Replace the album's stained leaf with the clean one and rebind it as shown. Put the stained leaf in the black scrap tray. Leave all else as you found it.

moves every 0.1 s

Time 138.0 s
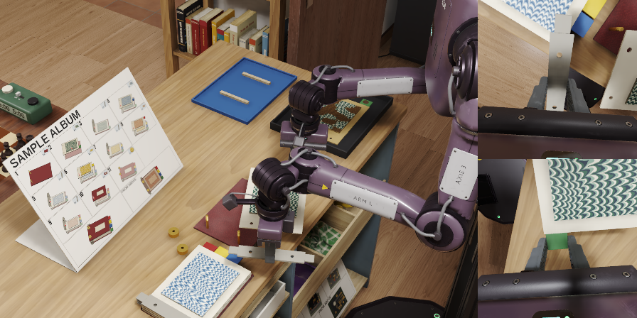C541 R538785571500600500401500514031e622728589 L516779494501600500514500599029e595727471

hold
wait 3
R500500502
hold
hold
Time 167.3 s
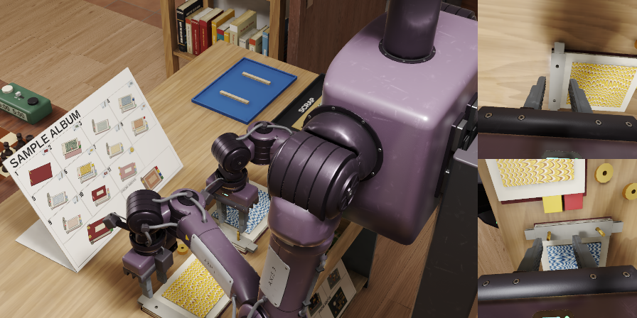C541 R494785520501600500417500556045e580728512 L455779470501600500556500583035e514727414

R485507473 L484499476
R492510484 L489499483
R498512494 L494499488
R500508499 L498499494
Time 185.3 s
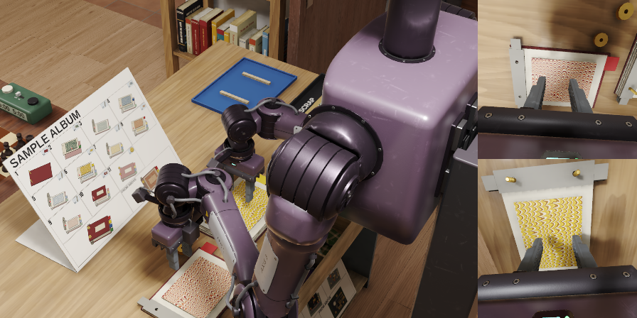C541 R499785547500600500417500556045e579728515 L468778490500600500556500583035e511727421

R475500456 L476500464e507501485
R476500456 L476500464
R476499458 L477499465
R478500461 L478499467
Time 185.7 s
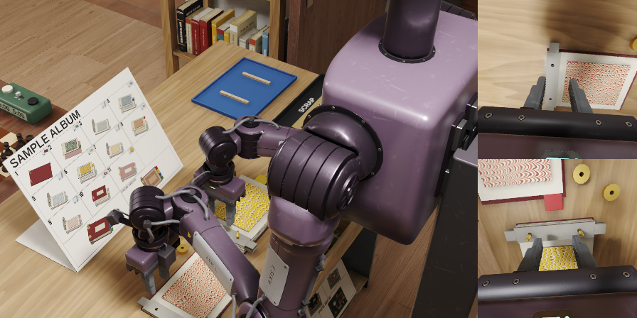C541 R488785528500600500417500556045e574727515 L457778474501600500556500583035e514727415

R482506468 L481500471
R487512477 L485499476
R494515488 L490499483
R499514496 L493499489
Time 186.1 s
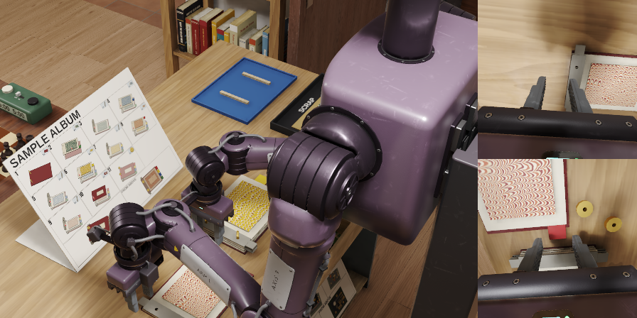C541 R482791517501600500417501556045e569726517 L450779463501600500556500583035e515727413

R502508499 L498499495
hold
L501499499
hold
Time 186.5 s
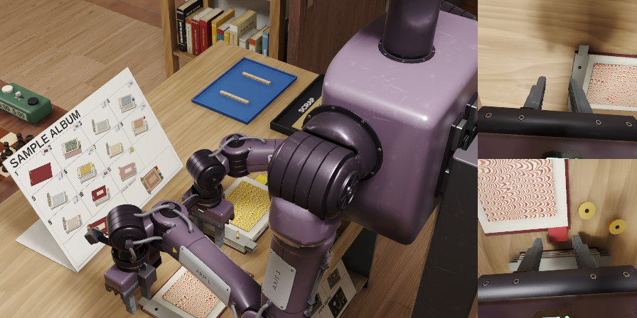C541 R482792517500600500417500556045e569726518 L449778462500600500556500583035e515727412

hold
hold
R501499501
R502499502
hold
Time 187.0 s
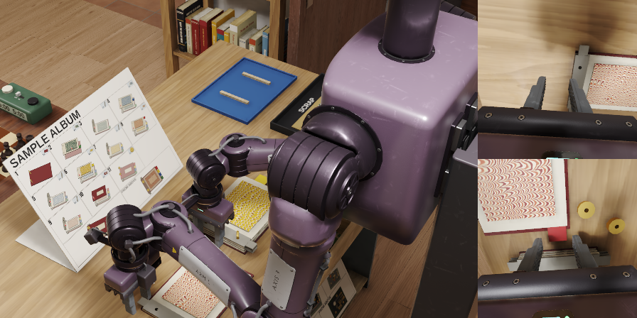C541 R482792517500600500417500555045e569726518 L449778462500600500556500583035e515727413

R502500500
hold
hold
R500506500
R500513499
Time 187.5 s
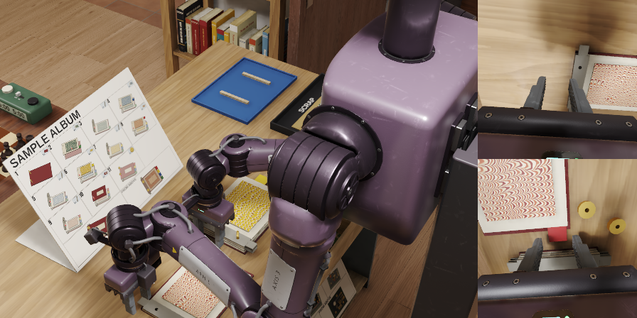C541 R482792517500600500417500555045e569725518 L449778462500600500556500583035e515727412

R500515500
R500512500
R501507500
hold
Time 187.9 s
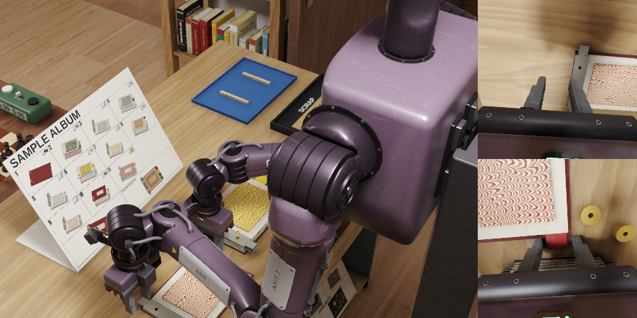C541 R481799517500600500417501555045e568725520 L449778462500600500556500583035e515727413

hold
R502500500500500500460
R502500500500500500460
R502500500500500500460
hold
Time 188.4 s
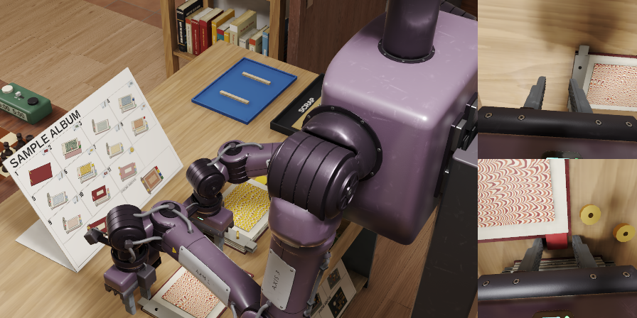C541 R481799517500600499417501556045e568725520 L449778462501600500556500583035e515727413

hold
R502500500501500500465
hold
hold
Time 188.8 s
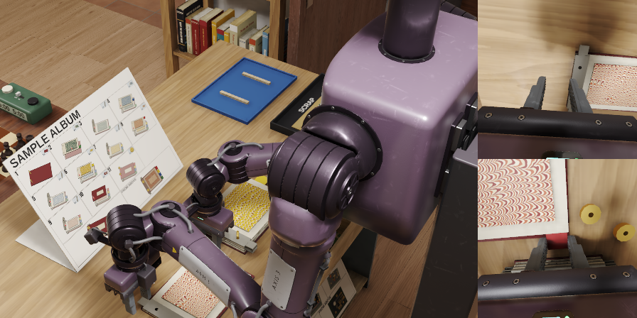C541 R482798517500600500417501556031e568725520 L449778462500600500556500583035e515727413

R501500500
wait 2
R501492500
R501482500
R501472501
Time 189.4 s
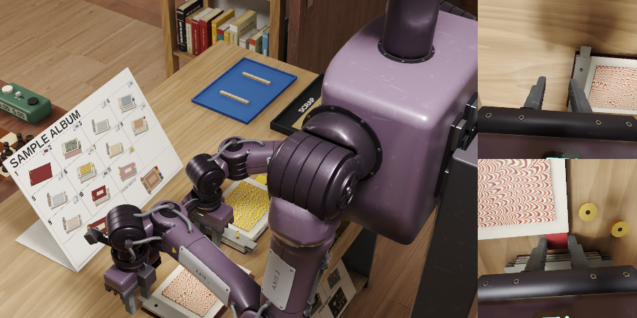C541 R482795517500600501417500556031e569725519 L449778462501600500556500583035e515727413

R503468505 L502499500
R507475514
R511486523
R513494528
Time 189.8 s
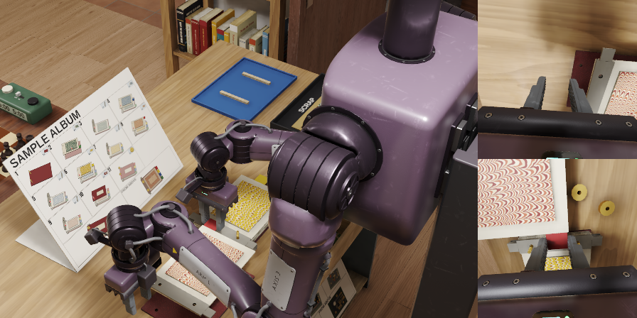C541 R485784525500600500417500556031e571726515 L449778462501600500556500583035e515727412

R514498530 L502499502
R513499530 L505499506
R513499529 L509499511
R513499529 L513499518
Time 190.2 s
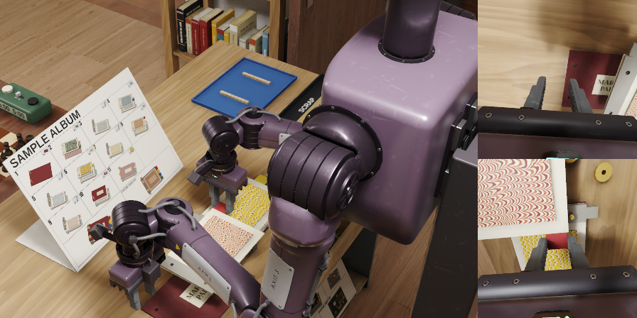C541 R490784538500600500417500556031e574727516 L452778465500600500556500583035e515727413

R514500529 L517499524
R514500529 L522500530
R514499529 L524499533
R513499530 L525499535
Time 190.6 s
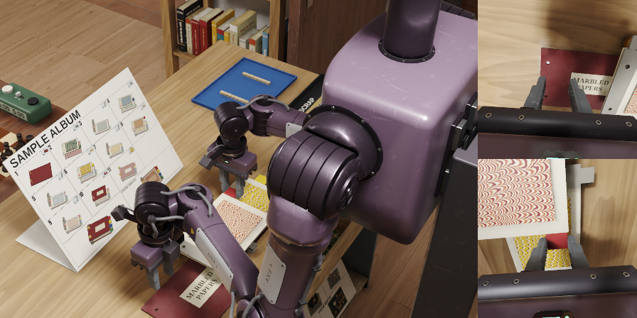C541 R496784551500600500417500556031e575727518 L461778479500600499556501583035e513727415

R513499530 L526499536
R513499528 L526499536
R513499528 L525499535
R513499529 L525499534
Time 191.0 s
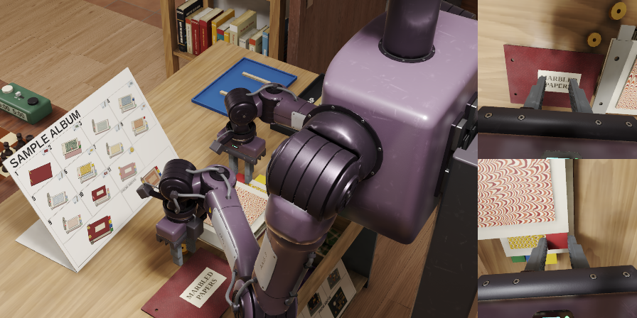C541 R501785564500600500417500556031e575727521 L471779495500600499556501583035e511727423

R513499529 L524499533
R513499528 L521499529
R512500525 L517499523
R508502517 L513499516
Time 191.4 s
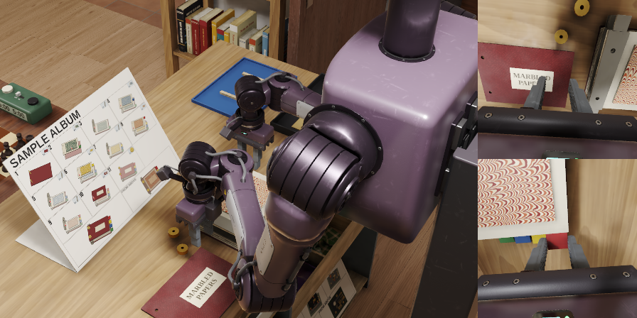C541 R506785576500600500417500556031e574726525 L480779507500600499556501583035e511726432

R505505508 L509499510
R502504502
R501501500 L501499499
R500498499499500500500
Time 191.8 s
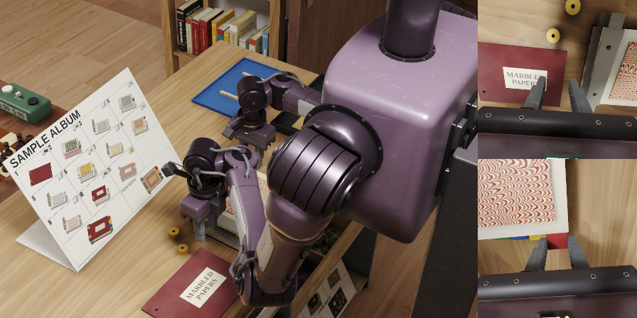C541 R507787578500600500417500556031e575726528 L481778509500600499556500583035e512725434

R500498498
hold
hold
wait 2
R500498497 L500499497
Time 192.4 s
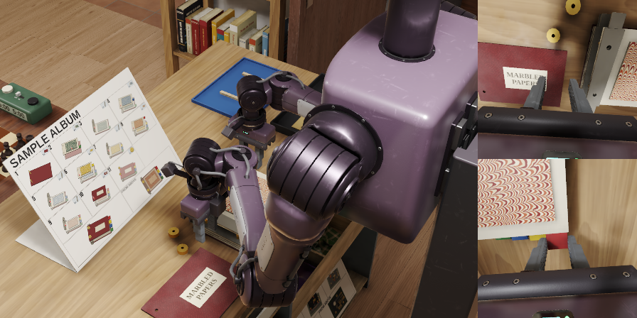C541 R506787578501600500417501556031e575725528 L481778509500600499556500583035e512726434

hold
L500500498
R500499499
hold
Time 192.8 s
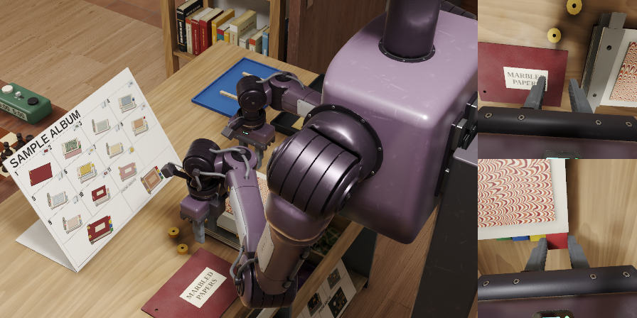C541 R506787577501600500417501556031e575726527 L481779509500600499556500583035e512726434

hold
R499499499
R499500499
R500502499
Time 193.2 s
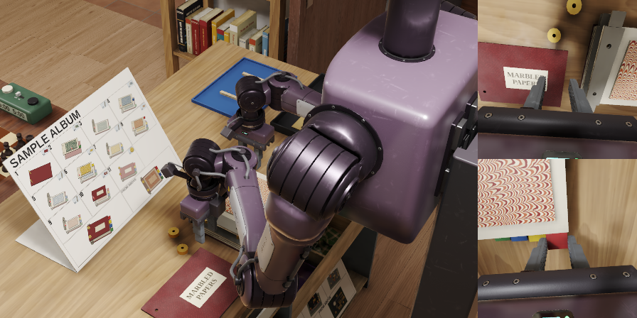C541 R506787577501600500417501556031e575725528 L481779509500600499556500583035e512726434

R501504499
R501505499
R500503499
hold
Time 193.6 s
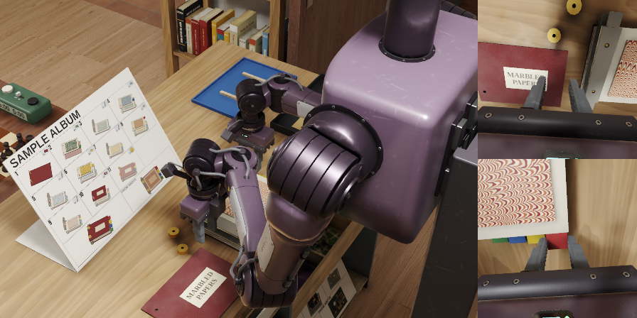C541 R506789578501600500417501556031e575725529 L481779509500600499556500583035e512726434

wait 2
R501500499
R501502499
R501502500
R501502500
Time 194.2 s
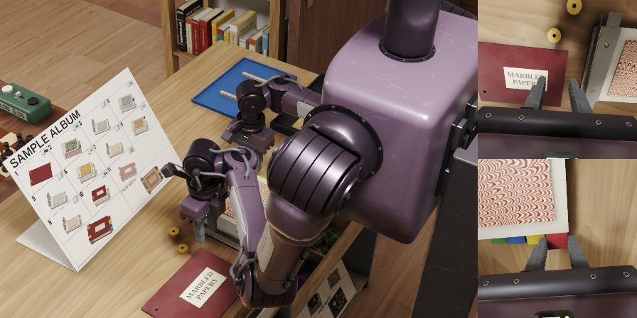C541 R506790578500600499417501556031e575725529 L481779509500600499556500583035e512726434

R500501500
R500501499
R499500498
R500501497
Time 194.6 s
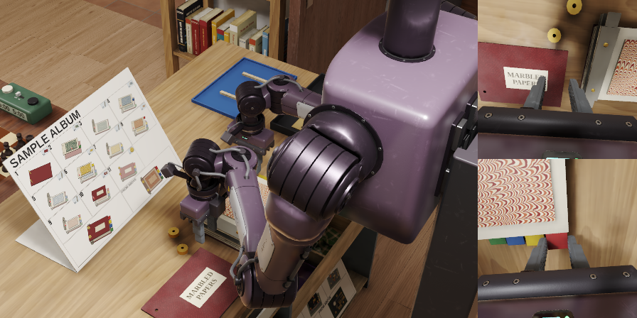C541 R506791578500600499417501555031e576725530 L481779509500600499556500583035e512726434

R500500498
R501500499
R501500500
R501501500
